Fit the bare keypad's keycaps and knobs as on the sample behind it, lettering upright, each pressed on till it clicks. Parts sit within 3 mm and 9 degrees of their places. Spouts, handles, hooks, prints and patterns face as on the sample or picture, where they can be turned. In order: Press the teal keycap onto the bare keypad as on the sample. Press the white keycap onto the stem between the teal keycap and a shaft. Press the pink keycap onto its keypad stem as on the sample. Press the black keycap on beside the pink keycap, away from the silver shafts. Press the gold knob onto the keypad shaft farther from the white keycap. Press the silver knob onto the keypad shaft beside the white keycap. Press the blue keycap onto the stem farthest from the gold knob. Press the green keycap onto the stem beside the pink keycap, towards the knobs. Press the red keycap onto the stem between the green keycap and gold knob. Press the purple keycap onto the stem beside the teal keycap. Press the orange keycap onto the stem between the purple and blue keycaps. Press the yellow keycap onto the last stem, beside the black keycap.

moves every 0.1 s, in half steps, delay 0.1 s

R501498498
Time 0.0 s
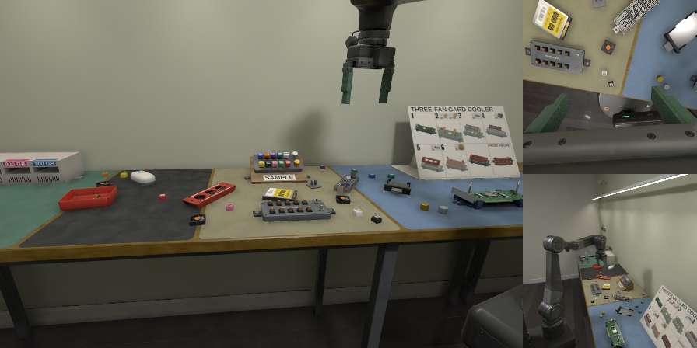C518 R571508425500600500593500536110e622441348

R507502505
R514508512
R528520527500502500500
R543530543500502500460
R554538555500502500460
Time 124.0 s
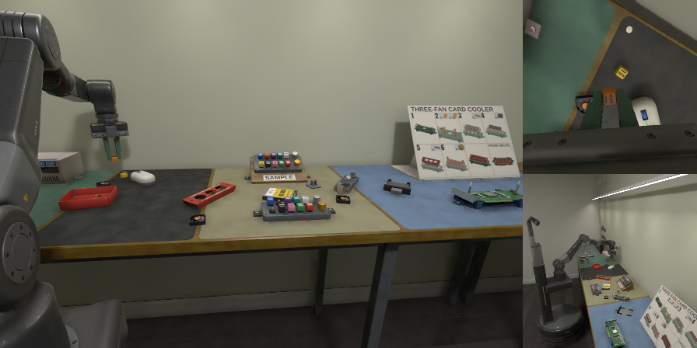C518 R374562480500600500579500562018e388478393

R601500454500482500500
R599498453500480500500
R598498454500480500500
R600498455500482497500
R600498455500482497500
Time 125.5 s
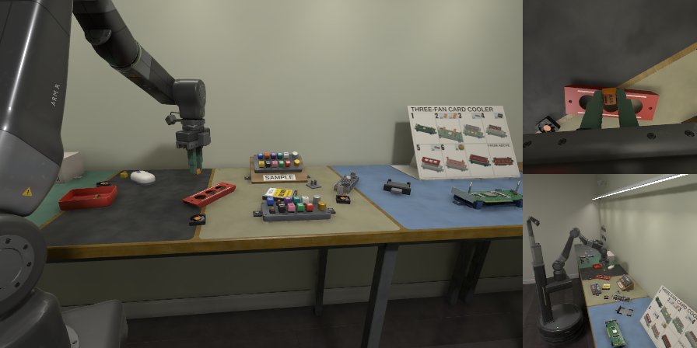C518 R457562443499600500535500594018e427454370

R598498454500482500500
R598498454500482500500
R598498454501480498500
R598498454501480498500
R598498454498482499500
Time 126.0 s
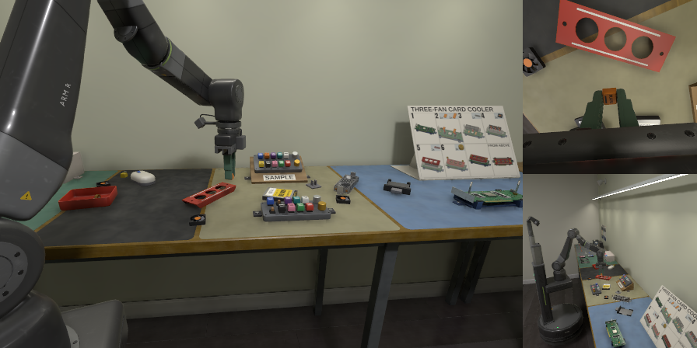C518 R487562430499600501516500599018e441454366

R597498453498482499500
R593502455501482498500
R585506459501482498500
R569512468498482499500
R551518477498482499500
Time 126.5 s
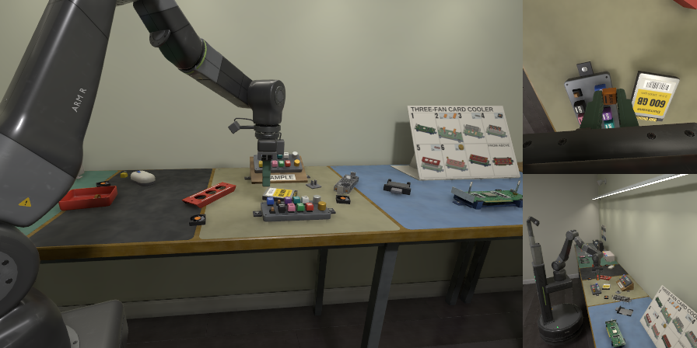C518 R510563420500600500500500600018e451456364

R528520485500486500500
R510516492501492498500
R501510498
hold
hold
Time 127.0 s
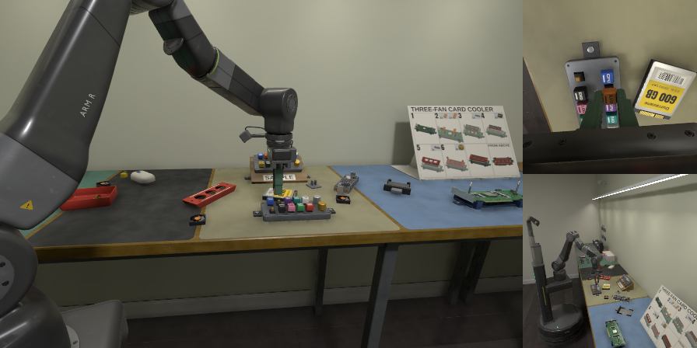C518 R516567417500600500491500600018e456459365

hold
hold
hold
R497498498
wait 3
R504506498
R507514497
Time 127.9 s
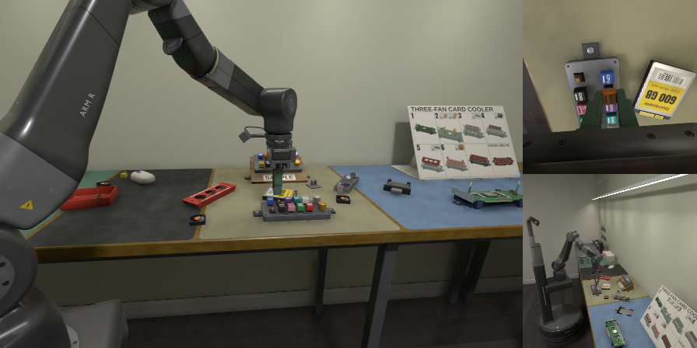C518 R515567417500600500492500600018e456459365

R507516497
R502514497
R500514497
R500512497
R501510498
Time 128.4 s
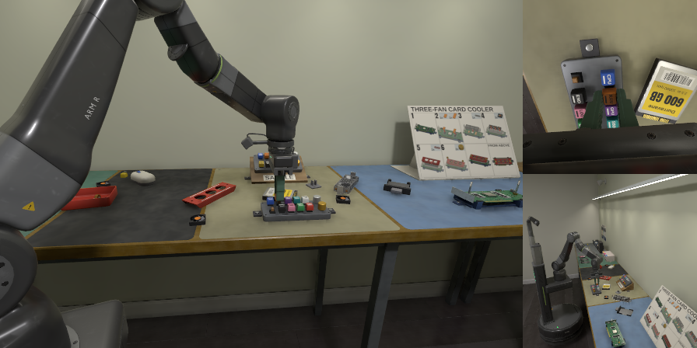C518 R517572417500600500492500600018e458461367

R498510499
R498514499
R498516499
R498520499
R498524499
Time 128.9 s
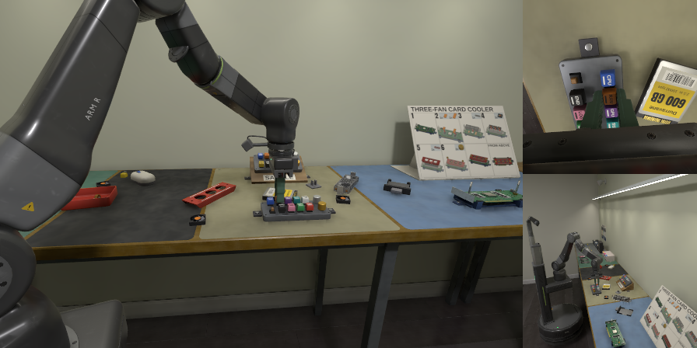C518 R517573417501600500491500600018e459461367

hold
hold
hold
R498524499
R498526499
hold
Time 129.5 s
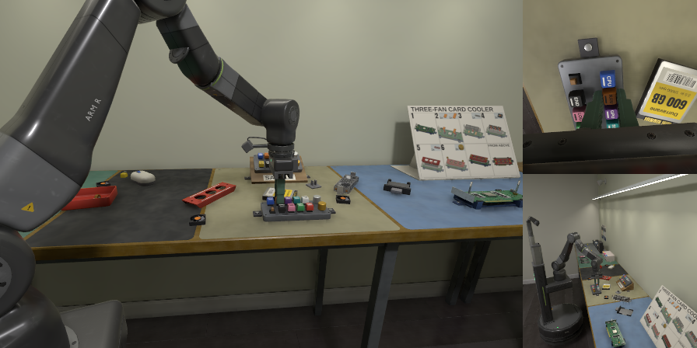C518 R517574417501600500491500600018e459462368

hold
R498512499
R498502499499500502510
R498498499
hold
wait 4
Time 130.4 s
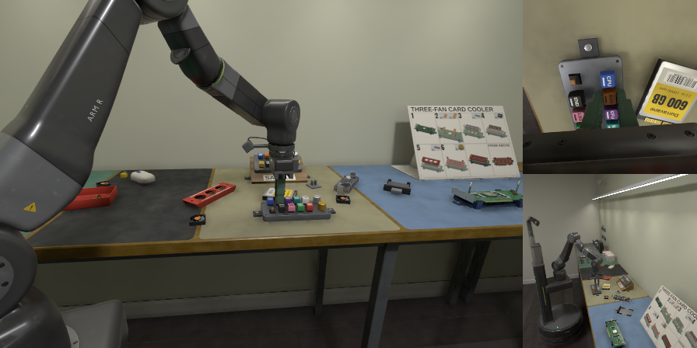C518 R517574417500600500491500600018e459462368

hold
hold
hold
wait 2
R498486499
R496470499
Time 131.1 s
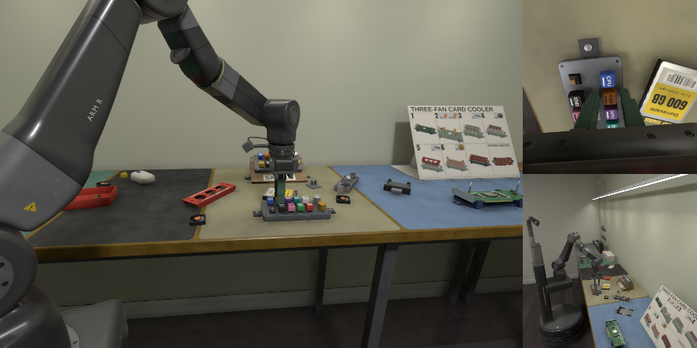C518 R517573417500600500491500600028e459462368

R480452508
R458442517500500500506
R432456530500502500500
R414478539500504500500
R407492545
